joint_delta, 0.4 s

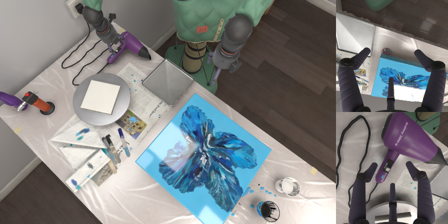R joints 54 15 20 105 -22 38 -51, 254 -508 89, -14 15 -98, -24 95 18, 73. L joints -28 39 14 82 -22 56 42, 531 -63 231, 0 0 -100, 0 100 0, 102. Torso joints 221. Camera 926 -312 926, -33 4 -94, 9 100 1

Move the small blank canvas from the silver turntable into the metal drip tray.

R500513507493484488512500
